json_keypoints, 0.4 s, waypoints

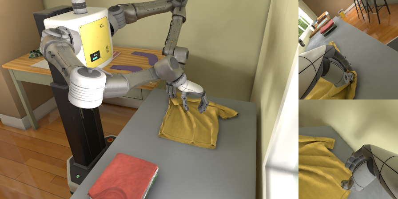R 649 -70 134, 1 1 -100, 93 37 1, 38, tips 14 24 134, 25 77 136, 7 78 136, -11 79 131. L 461 154 36, 0 0 -100, 0 100 0, 0, tips 18 -44 132, 24 -61 134, 6 -61 134, -11 -58 132. Base. Camera 861 -892 700, -39 75 -53, 90 43 -5
{"right": {"points": [647.7, -71.3, 254.1, 622.1, -81.2, 133.8, 675.6, -59.6, 134.5], "thumb": [14.1, 23.6, 134.2], "index": [24.5, 77.4, 135.6], "middle": [6.7, 77.7, 135.8], "ring": [-11.3, 78.6, 131.4]}, "left": {"points": [461.1, 154.7, 155.6, 461.0, 164.5, 35.6, 461.0, 144.4, 35.6], "thumb": [17.7, -44.5, 132.2], "index": [24.3, -60.5, 134.3], "middle": [5.9, -61.1, 134.0], "ring": [-11.1, -58.1, 131.5]}, "base": [0.0, 0.0, 0.000]}

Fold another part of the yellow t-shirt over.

{"right": {"points": [596.5, -124.6, 249.7, 569.2, -132.4, 129.6, 624.0, -116.8, 129.7], "thumb": [14.5, 23.7, 133.9], "middle": [6.7, 76.7, 135.8], "ring": [-11.3, 77.9, 131.3]}, "left": {"points": [461.1, 154.5, 155.6, 460.9, 164.3, 35.6, 460.9, 144.3, 35.6], "thumb": [17.7, -52.2, 129.4], "index": [23.6, -55.2, 132.4], "middle": [5.9, -59.1, 133.2], "ring": [-11.1, -58.0, 131.5]}}
